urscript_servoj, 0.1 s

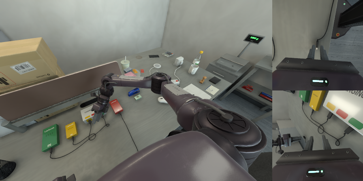R joints 68 24 -80 73 -69 24 101, 472 37 108, -31 64 -70, 46 -54 -71, 30. L joints 81 82 -119 142 -58 -25 51, 225 226 54, 0 -14 -99, -100 0 0, 17. Torso joints 705. Base. Camera 122 -42 666, 57 -37 -73, -54 -84 0
servoj([1.1926, 0.4168, -1.3964, 1.2752, -1.2001, 0.4159, 1.7683]) # right
rq_move(186) # right
servoj([1.4090, 1.4262, -2.0696, 2.4851, -1.0161, -0.4397, 0.8907]) # left
rq_move(216) # left
set_torso([0.705])
set_base([0.000, 0.000, 0.0000])

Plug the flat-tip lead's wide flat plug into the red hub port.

servoj([1.1884, 0.4226, -1.3949, 1.2831, -1.1990, 0.4131, 1.7692]) # right
servoj([1.4078, 1.4114, -2.0677, 2.4811, -1.0160, -0.4404, 0.9021]) # left
